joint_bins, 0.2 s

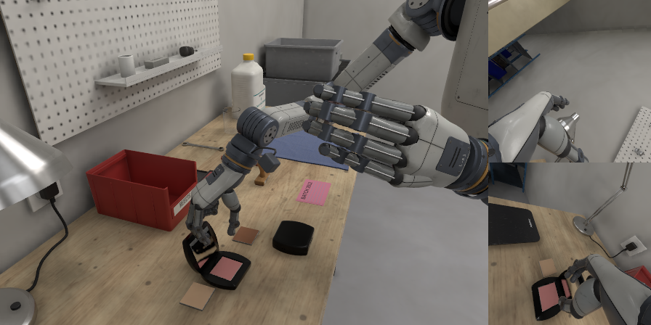R joints 29 28 -33 87 22 -69 35, 522 -178 99, -6 6 -100, 99 -9 -7, 35, tips 15 22 124, 24 73 126, 6 71 125, -10 40 66, -21 39 60. L joints -5 15 -16 128 -27 -9 113, 453 54 411, 58 -80 13, -70 -58 -42, 96, tips 15 12 123, 21 -106 124, 4 -106 125, -13 -107 122, -28 -104 102. Torso joints 784. Camera 679 344 528, -34 -82 -45, -92 39 -2

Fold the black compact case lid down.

133 121 131 123 112 113 151 74 128 129 128 128 127 128 128 128 128 128 128 128 128 128 128 128 128 128 128 128 128 128 255 128 128 128 128 128 128 128 128 128 128 128 128 128 128 128 128
